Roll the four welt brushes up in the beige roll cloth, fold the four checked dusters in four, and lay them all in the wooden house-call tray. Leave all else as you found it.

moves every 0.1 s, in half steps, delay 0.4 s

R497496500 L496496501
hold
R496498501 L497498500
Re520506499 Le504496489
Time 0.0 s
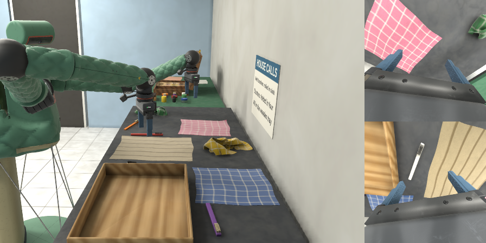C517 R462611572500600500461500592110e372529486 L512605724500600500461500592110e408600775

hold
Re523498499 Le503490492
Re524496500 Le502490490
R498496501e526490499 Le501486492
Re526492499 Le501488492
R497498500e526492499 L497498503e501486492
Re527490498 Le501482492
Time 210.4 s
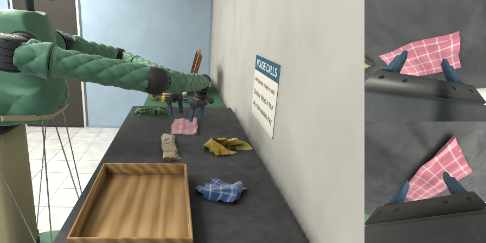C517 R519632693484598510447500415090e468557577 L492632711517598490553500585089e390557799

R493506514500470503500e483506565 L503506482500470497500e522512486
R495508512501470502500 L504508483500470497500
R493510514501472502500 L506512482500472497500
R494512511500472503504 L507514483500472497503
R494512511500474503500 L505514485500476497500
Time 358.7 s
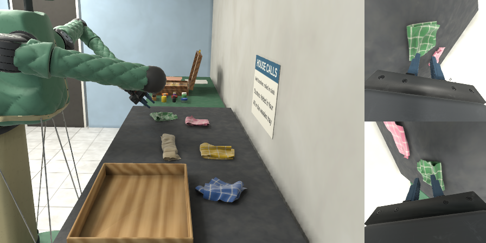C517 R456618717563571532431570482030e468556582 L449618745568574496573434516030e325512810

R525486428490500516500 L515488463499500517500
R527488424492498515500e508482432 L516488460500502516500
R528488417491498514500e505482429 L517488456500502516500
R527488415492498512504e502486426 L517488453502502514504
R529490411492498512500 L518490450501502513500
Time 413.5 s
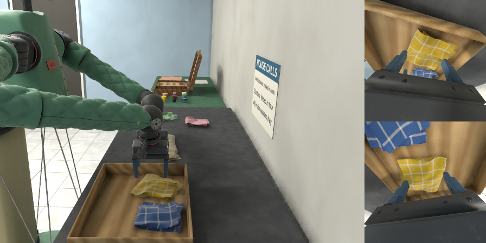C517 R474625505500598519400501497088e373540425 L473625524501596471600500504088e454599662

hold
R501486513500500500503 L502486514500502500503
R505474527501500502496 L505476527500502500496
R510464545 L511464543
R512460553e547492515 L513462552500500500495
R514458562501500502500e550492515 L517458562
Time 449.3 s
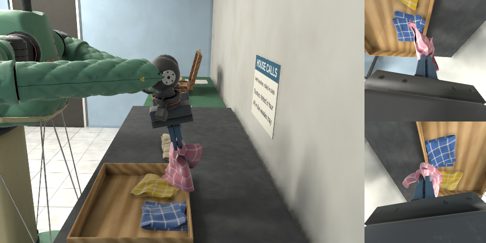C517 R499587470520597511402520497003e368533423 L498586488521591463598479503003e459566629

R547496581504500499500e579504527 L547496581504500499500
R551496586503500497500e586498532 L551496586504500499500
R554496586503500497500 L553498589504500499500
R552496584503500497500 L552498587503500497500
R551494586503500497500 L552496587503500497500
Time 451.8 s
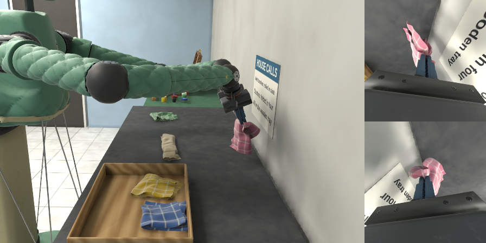C517 R564599572538589524408540499003e446541475 L564599590539588475591459500003e465570703

hold
hold
hold
R497496503
R487504503 L490504504
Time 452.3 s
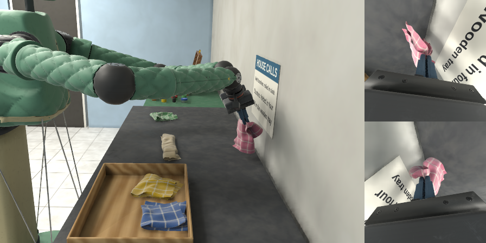C517 R566600575540588524409541499003e448542478 L566600594541588475591458500003e464570705

R459528501 L460528503
R431550499 L430550502
R415554500 L413556501
R412546500e478524474 L412548502
R416538501500500503500 L419538501501500504500
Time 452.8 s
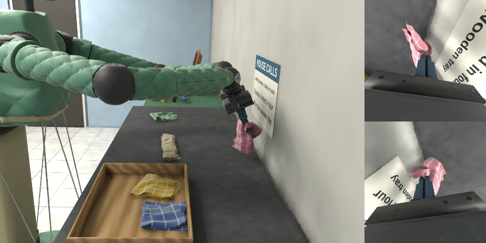C517 R563603576540588524409541500003e447543477 L563602594541588476591458500003e463572707

R422532502500500506500 L425532502501500507500e485526513
R426528501499500508500 L426528501499500508500e486520512
R432526501499500508500 L430526502499500508500
R443522502501500510500 L443522502499500508500
R456518501499500511500 L456518501501500510500
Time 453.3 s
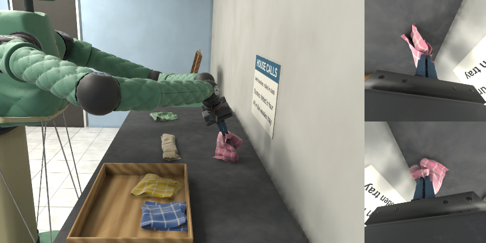C517 R542615575539589524409540500003e438548467 L542615594539589476591459500003e457582716

R462514502499500511500 L462514502501500510500
R467510502499498508500 L467512502499500508500
R480504501 L479506503500500506500
R491498502
hold
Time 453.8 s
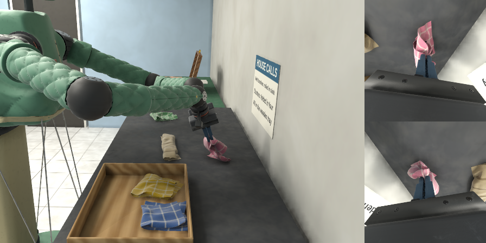C517 R528621575531592524405532500003e435550463 L529621594532591476594467500003e454586719

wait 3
R497496500
hold
hold
R507496502500496497500 L503496503502494496500
R517494504501490492500 L508494503501488492500
R527494506502482487500 L514494504502482487500
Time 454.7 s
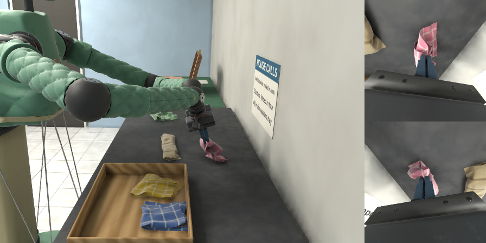C517 R526622575529592525405530499003e434550462 L526622594530592475595469500003e453587720

R531494508502478485500 L517494504502478485500
R533492508504476483500 L518492506504474483500
R535492510504474480500e510506512 L518492506503474482500
R533492508503474482500e513506515 L517492504503476482500
R531490508502478485500 L515492505504478483500
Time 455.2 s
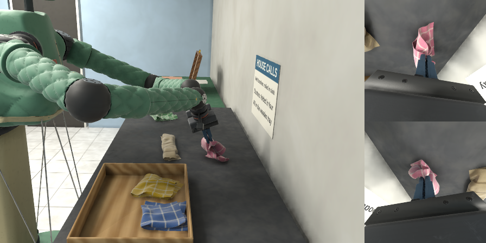C517 R531622576533590529408538489003e434551463 L529621594540590481592462511003e454588718

R524492506502484487500 L512492505502482487500
R515494505502488490500 L507494505501486492500
R507496505 L501496504502492496500
R501496502500498497500
hold
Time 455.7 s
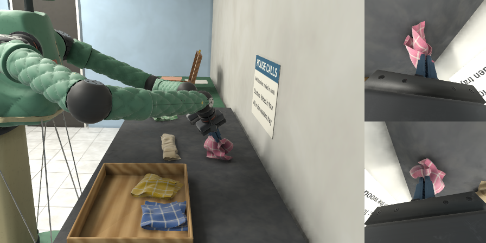C517 R540621577538584539418550472003e435552464 L534620595555583493581449527003e455588715

hold
hold
hold
hold
hold
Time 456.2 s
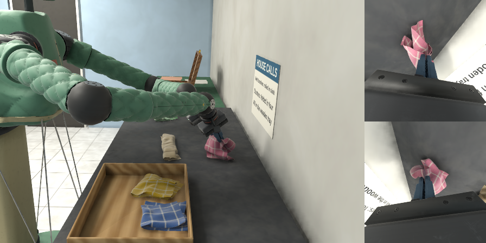C517 R541621578539582541421553470003e435552464 L535620595556582495580447530003e455589714

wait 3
R499474508498500501500 L502476509
R502450514498502501500 L505452515498502501500
R504432523500504503500 L507432526498504504500e510466512
R505428530498506504500 L509426535498506504500e510462521
R509428537498506504500 L513430542500506503500e507464523
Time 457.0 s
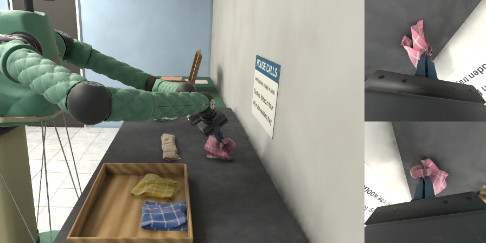C517 R541619578539583541420552470003e435552464 L535619596556582495580447530003e455588714

R508438543497508503500 L514440544500508503500
R511452549498508501500 L516452552500508503500
R513464560500508503500 L518462564500508503500
R515470575500510503500e552490569 L522470577500508503500
R517470586498512501500e557488581 L525470590498510501500
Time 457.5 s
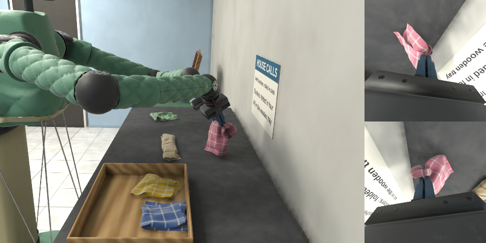C517 R544603586539584538417550474003e441545469 L538602604554584491583450526003e456579722

R517470599498512501500e559488589 L525472602498512501500
R518474606498512501500 L526474610498512501500e471482567
R518478609498512501500 L526480612500512503500
R515478606500512500500 L525480611500512503500
R513488603500510500500 L519490608501510502500
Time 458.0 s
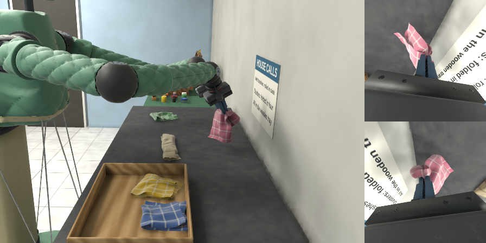C517 R549595606540585534414547481003e452540485 L545594624551585486586452519003e451574737

R512490596500510500500 L518490601500508500500
R508494591500508500500 L515494596500508500500
R505496591499508498500e530506598 L512498593500508500500
R503500592499508498500e527502601 L510500594502508499500
R503500595500508500500e525506608 L510500600502506499500
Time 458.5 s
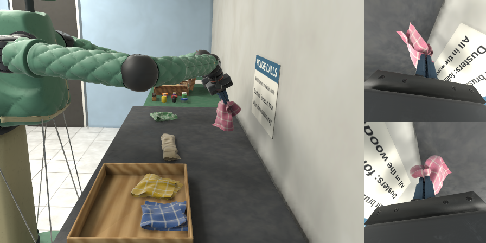C517 R553592633542586529412546490003e464538509 L551591652548586481588453510003e441569755

R503502592502508499500e520516605 L507502597500506500500
R502502588502508499500e515516603 L508502591500506500500
R502502578e513514600 L506504580503506500500
R501502568500504500500e509512593 L505504570503504500500
R499500548 L503500553
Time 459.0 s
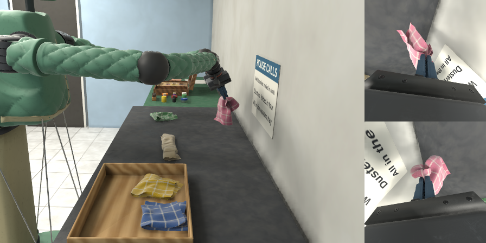C517 R555592659543586526411546496003e470538532 L555592678547585477588453504003e431567768

R498500534502504499500 L503500537500502500500
R499496514 L500496516
L498498504
hold
hold
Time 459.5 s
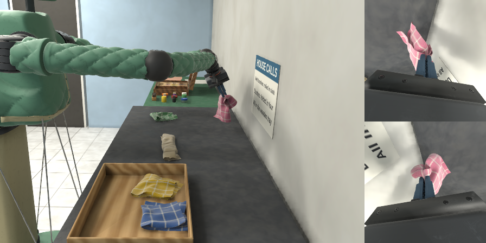C517 R556594676545586525411546499003e472538549 L556594695545586475588453501003e425566774

L497496500
hold
hold
hold
hold
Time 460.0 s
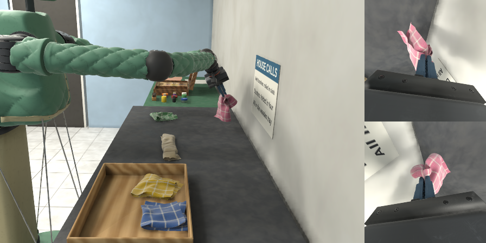C517 R556594677545586525411546500003e472538550 L556594696545586475588453501003e424566775

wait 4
R480510499499500496500 L480510499502500496500
R462526499499500493500 L462524502502500493500
R442540500499500490500 L442540503501500492500e458516528
R433542500499500490500 L435544504499500490500e451516532
R429544501499500490500 L429546504501500489500e447522530
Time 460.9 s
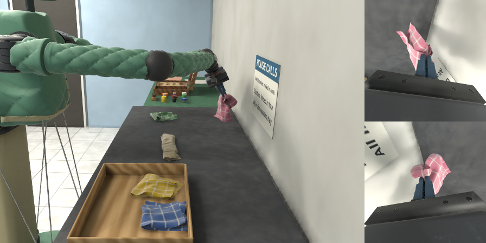C517 R556594677545586525411547500003e472539550 L556594696546586475588453501003e423567776

R428544499499500490500 L429544501501500489500e446524529
R432538498501500492500 L433538500499500490500e451518526
R436534497501500492500 L436534500501500492500
R438530496501500492500 L438530498501500492500
R438526496499500493500e497522500 L438528498501500492500
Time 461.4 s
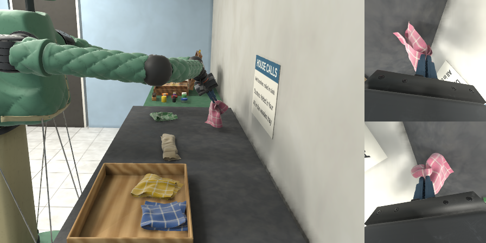C517 R540605678553582524416554500003e471544544 L541605697553581476584445500003e408570786

R436524497499500493500e498520507 L436526500499500493500
R438520498499500493500e498518507 L438524498500500494500
R438520496500500494500 L438522498500500494500
R441520496500500494500 L441520499500500494500
R441518496 L441518499502500496500
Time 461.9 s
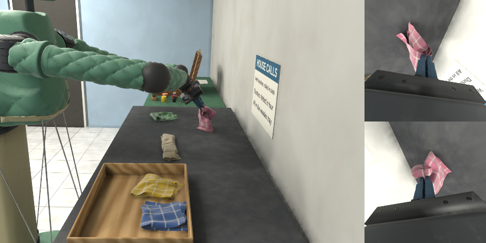C517 R524614678558577525420560500003e471549541 L525614697559577475579439500003e395571793

R442514497499500496500 L442516500502500496500
R444512496 L443514499
R442514497500500497500e498518510 L442514500500498497500
R444512496500500497500e499512511 L443512499500498497500
R444510496 L446510499500500497500
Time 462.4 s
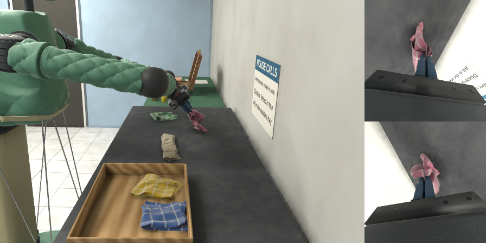C517 R509620678562574525423564500003e470554540 L510620697563574475576435500003e383570799

R446506496499502498500 L446510499
R446506496 L446508499
R444506496 L443506499
R441506496500500500500 L442504500
R441504499e499512514 L442504500
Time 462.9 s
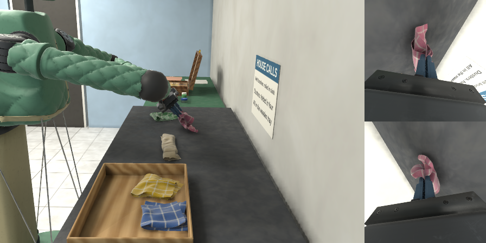C517 R495624678564573525425566499003e469557541 L495623697565572475574433500003e374567803

R442504497 L443504499
R453500498 L453504501
R465500496 L465502499
R480498496 L480500499
R492498497
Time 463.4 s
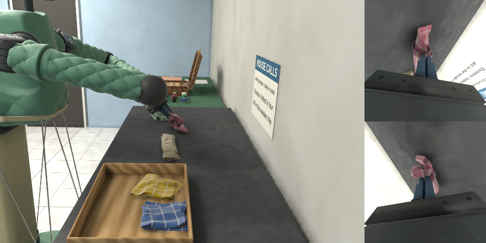C517 R480626678564572525425566500003e469561543 L481625697565572475574433500003e365562806

hold
hold
hold
hold
hold
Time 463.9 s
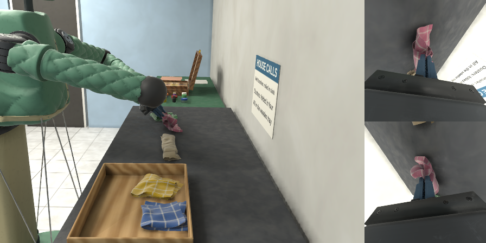C517 R474626677564573524425566500003e469562544 L475626697564572475575433500003e363560807

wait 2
R495502497500500497500 L493506501502498499500
R487512498 L487514501500498497500
R479520497500500497500 L482520500502500496500
R476524497499500496500 L477526498502500496500
R476526497e496518514 L476528500502500496500
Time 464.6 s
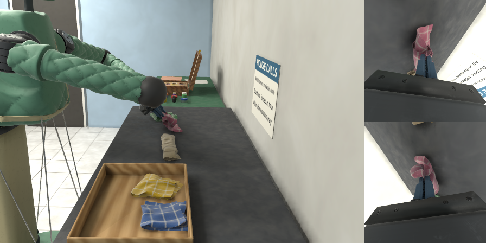C517 R474627677564572525425567500003e469563544 L474627697565572475574433500003e363560807

R476526497500500497500e496518514 L476528500500498497500
R476524497500500497500 L476524500500498497500
R475524495500500497500 L475526498500500497500
R476522497500500497500 L477524498500500497500
R476524497 L479524500
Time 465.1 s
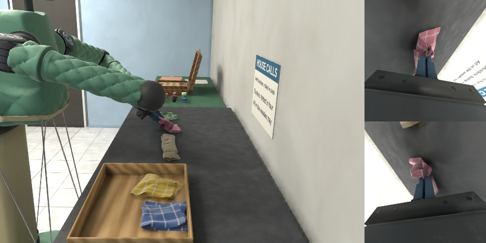C517 R469633678566571525427569499003e468567546 L469633697567570475572431500003e360561807

R480520499 L482520500502498499500
R485512498 L484514500
hold
hold
R499498498500500497500
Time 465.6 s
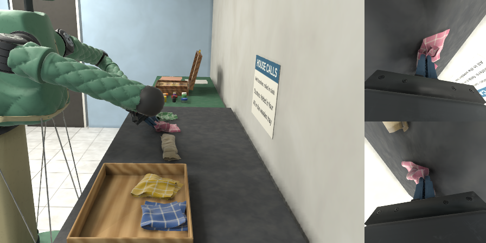C517 R463640677568569525428570499003e466573548 L464640697568569475571430501003e357562807

hold
hold
R499496496
hold
R497496497498500501514 L499498498502500499514
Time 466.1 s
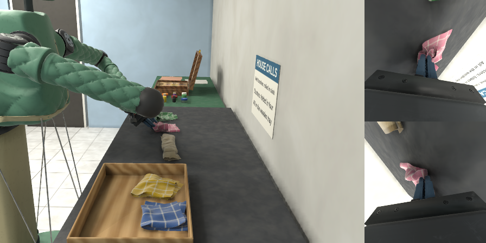C517 R462641678568569525429571500003e466574549 L463641697568569476571430501003e357562807

R497496497498500501506 L497498500502500499506
hold
R499496498502500499495 L496496498500500500500
R499498498502500499495
hold
R497498497500500500497
hold
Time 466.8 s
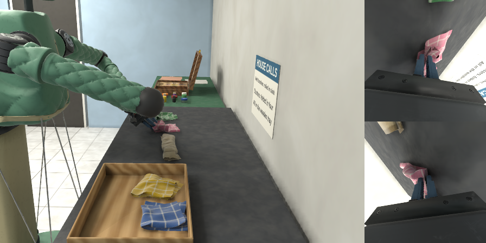C517 R462641677568569524429570499008e466574549 L463641697569569476571429500007e357562807

hold
hold
R499496498500500500497
hold
hold
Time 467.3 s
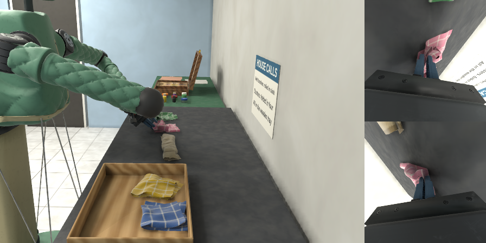C517 R462641677568569525429570499008e466574548 L463641697569569476571429500007e357562807

R497498500500500500506
hold
hold
hold
hold
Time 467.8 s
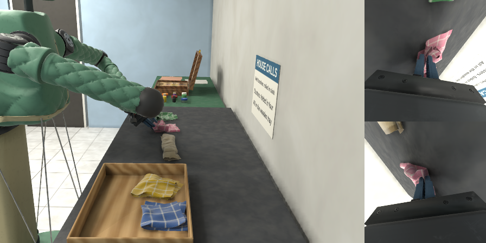C517 R462641677568569525429570499003e466574548 L463641697569569476571429500007e357562807

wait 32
R497496497500500500507 L499496498500500500507
R496496498 L496496498
R493494498500500500514 L493496498500500500514
R492494499e501498507 L490494498
R490492498e501496510 L489492499
R485486498e501496510 L485486498
R476480497e501498507 L479480497
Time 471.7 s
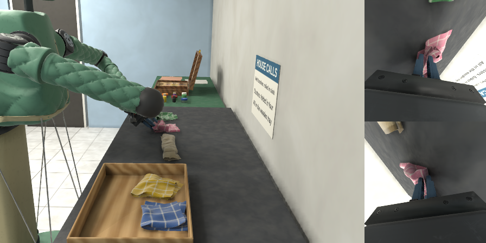C517 R461641677568569525429570499008e466574549 L462641697568569476571429500021e356562808

R472474498e501498510 L472474498
R469470498e502496511 L469470498
R469468498e502494514 L467470499
R469470498e502494514 L469470498
R473470500e502494514 L475470498
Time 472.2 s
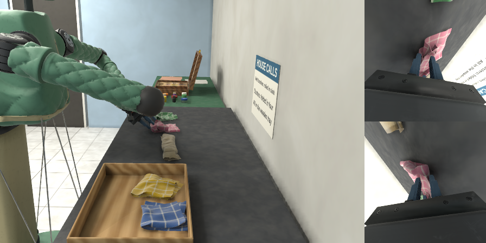C517 R457637677568569525429570499022e466572550 L458637697568569476571429500021e354558809

R482470500500500500504e502492511 L482470500500500500504
R496472501498500504500e504488505 L492468507500500506500
R508474503496502511504e504486499 L503466516501498513507
R518474506494502518500 L514466528501498520500
R522476507491500523503 L518468540501498526503
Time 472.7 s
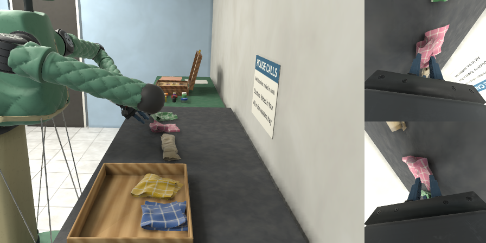C517 R450630677568569525429570499024e467570552 L451630697568569476571430501021e350550810

R525478510490500528500 L519470547501496528500
R529480515489500530504 L521472548501496531503
R529486515490500528500 L521476545501496528500
R529492515490500525500 L522480544501496528500
R531498518491498523500 L524484540502494527500
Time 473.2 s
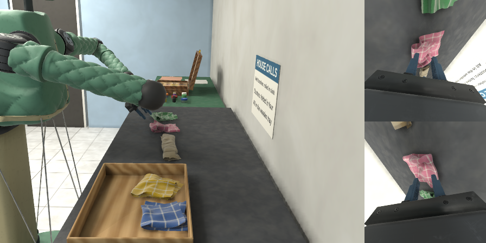C517 R455624679555581519418557495031e468566551 L455623706555580478583444502031e349541811

R533504519491498523503 L527488537501494526504
R538506523491498523500 L531488539501494526500
R539510527491496523500 L534488542502492527500
R542510530493494525500e498502544 L535490544502490527500
R542512530491494523504 L538490541504490526504
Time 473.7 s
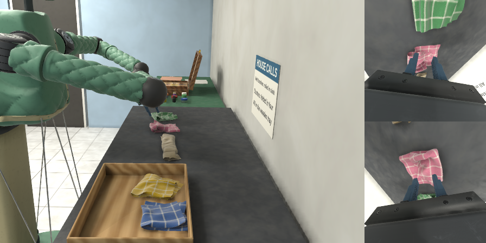C517 R464624684534593511407535490038e468565554 L462618718534592480594466506038e351542811

R542512530493494522500 L538490541504492523500
R538512531491494521500 L534490536503492521500
R534510526493496517500 L529492530503494519500
R527508522496496514504 L525492526503494516503e548524485
R520508514496496511500 L519494518503494513500e538520488
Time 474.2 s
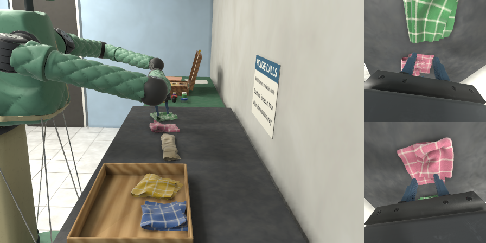C517 R475627693512599504402513484042e468565564 L472616729513598484599489512042e361550809

R514504509498498507500 L512492511502496509500
hold
L500496500
hold
R499496498
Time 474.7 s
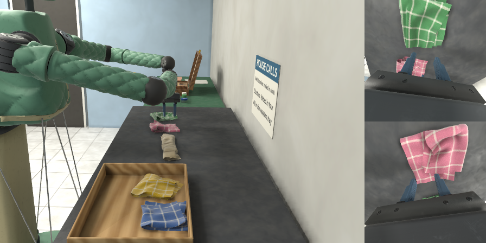C517 R483631698499600500402499480046e467567572 L478616736500599485598503517045e369554807

hold
hold
R500498497 L499498496
L500498494
R499496496
hold
